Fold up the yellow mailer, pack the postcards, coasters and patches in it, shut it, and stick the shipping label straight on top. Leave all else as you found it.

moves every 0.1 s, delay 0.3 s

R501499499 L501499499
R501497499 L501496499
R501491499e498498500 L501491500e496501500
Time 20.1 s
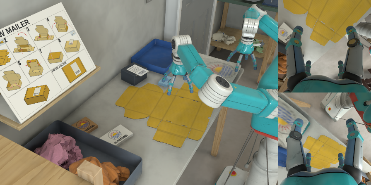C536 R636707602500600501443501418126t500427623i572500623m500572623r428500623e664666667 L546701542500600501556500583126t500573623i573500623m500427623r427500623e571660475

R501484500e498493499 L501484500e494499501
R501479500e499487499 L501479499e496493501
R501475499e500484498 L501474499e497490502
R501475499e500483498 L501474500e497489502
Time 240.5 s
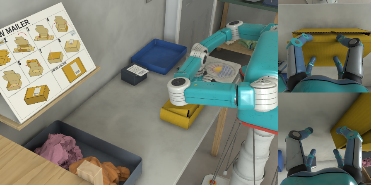C536 R566750618465592481434462435080t500453623i546500623m500547623r453500623e642690670 L573737573507600497525495403081t500548623i548500623m500453622r454500622e545685508

R510479515 L501509499t500504500i504500500m500497500r495500500
R503493504 L502508499r492500500
Lt500504500m500494500r492500500
L501501499r493500500
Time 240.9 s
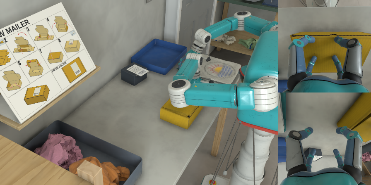C536 R571734630465592481434462435080t500453623i546500623m500547623r453500623e652678677 L574741573511599494525491403070t500541623i540500623m500457623r460500623e546687508

Lm500494501r493500500
L500499500500500500500m500494501
Lm500494501r494500500
Lm500494501
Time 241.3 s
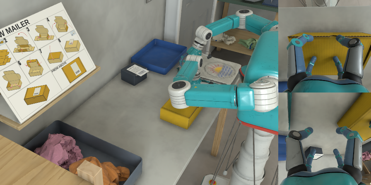C536 R572733632465592481434462435080t500453623i546500623m500547623r453500623e653677677 L574743573511599494524491403077t500546623i546500623m500456623r455500623e546688508

L501499500r500500501
Lr502500500
L501500500m500494500r504500500
R500499500 L501501500499500498500
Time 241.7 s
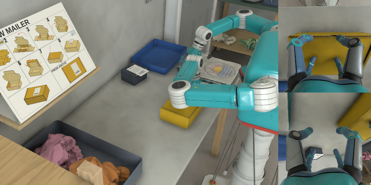C536 R572733632465592481434462435080t500453623i546500623m500547623r453500623e653677677 L574743573511599494524492403079t500547623i546500623m500454623r449500623e546688508

R500499501 L501501500498500498500
hold
hold
hold
R492496499510489502500t500507500i493500500m500493500r506500500 L497487496500505499500t500493500i493500500m500505501r507500500
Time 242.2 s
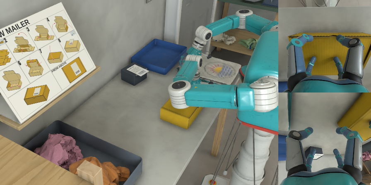C536 R572733632465592481434462435080t500453623i546500623m500547623r453500623e653677677 L574743573512599493524491403080t500547623i546500623m500453623r453500623e546688508

R483494498520479503500t500512500i488500500m500488500r512500500 L491475492500511499500t500488500i488500500m500512500r512500500
R480494496524477504500t500512500i488500500m500488500r512500500 L483475486502519500500t500488500i488500500m500512500r512500500
R481494496524477504500t500512500i488500500m500488500r512500500 L477481481503526501500t500488500i488500500m500512500r512500500
R482494497524477504500t500505500i495500500m500494500r506500500 L475484478503529501500t500488500i488500500m500512500r512500500
R482494497524476504500t500508498i488500497m500488497r512500497 L474486478503530501500t500495500i495500500m500511500r510500500
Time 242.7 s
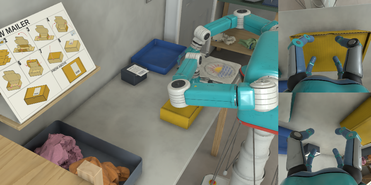C536 R568732632465593489447471421069t500459623i541500623m500541623r458500623e647676676 L572738571512599493517491402071t500541623i541500623m500457624r458500623e545686506

R482494497524476504500t500503500i497500500m500497500r504500500 L473486478503529501500t500495500i495500500m500506500r505500500
R483494497524477505500t500506499i492500498m500492498r509500498 L474486479503529501500t500497499i497500499m500503499r503500499
R483494497524477505500t500515495i480500492m500480492r520500492 L474486478503530501500t500490497i487500496m500511496r511500496
R482494497524476504500t500503499i495500499m500495499r505500499 L474486478503530500500t500498499i497500499m500504499r503500499
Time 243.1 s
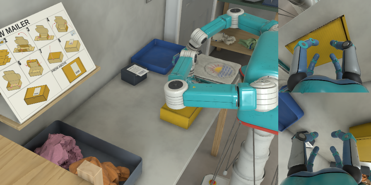C536 R559730631459591509481502402047t500470623i530500623m500530623r469500623e637673671 L561731562506600494475496403043t500527623i528500623m500471624r472500623e540680496

R482494498523477504500t500496502i505500503m500505503r495500503 L474486478504529500500t500494498i491500497m500510497r509500497
R483495499523477504500i511500505m500511505r489500505 L476487480503527501500t500504502i504500502m500496502r496500502
R483495498524477504500 L486492488502517501500
R482495498525478503500 L496496496
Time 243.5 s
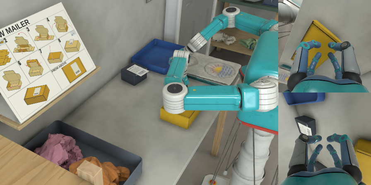C536 R550728630446581524515537408021t500482620i516500618m500516618r484500619e630670667 L549725552503600497435499424028t500521621i521500621m500479621r479500621e537675483

R482497497527484498500e479490483
R481498497530489495500m500501500r499500500
R481498496532491494500
R482499497532492494500
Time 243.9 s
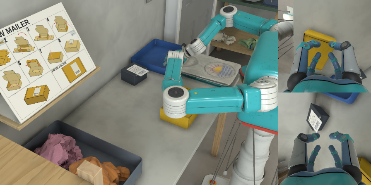C536 R542726629432567529540567438039t500474623i526500623m500526623r474500623e626667663 L542722547501600500418501443034t500524623i523500623m500476623r476500623e537673475

R482499498531492494500 L501499500
R481499498532492494500
R481500497532492494500
R482501498530492494500
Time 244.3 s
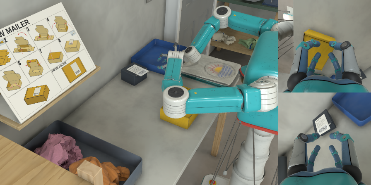C536 R533725629431554548553583482040t500473623i526500623m500527623r473500623e613664651 L542722547501600500418501443036t500524623i524500623m500475623r476500623e537673475

R484506502524494495500
R485512505516496497500
R486520508508497498500
R489524509
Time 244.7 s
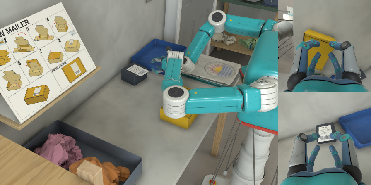C536 R524726628428533561559575529040t500473623i526500623m500527623r473500623e605665637 L542722547501600500418500443036t500524623i524500623m500475623r476500623e537673475

R494515506
hold
hold
hold
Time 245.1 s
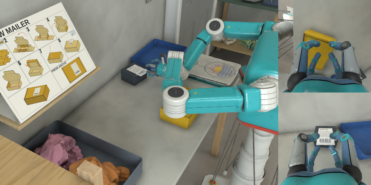C536 R517734631426526562560568543040t500473623i526500623m500527623r473500623e602674631 L542722547501600500418501443036t500524623i524500623m500475623r476500623e537673475

hold
hold
hold
L501499500
hold
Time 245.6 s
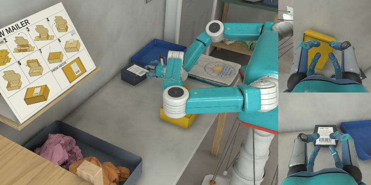C536 R517735632426526562559568543040t500473623i526500623m500527623r473500623e603675630 L542722547501600500418501443036t500524623i524500623m500475623r476500623e537673475

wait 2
R498511504
R494523508500501500500
R492525510
R491519510
R490511510
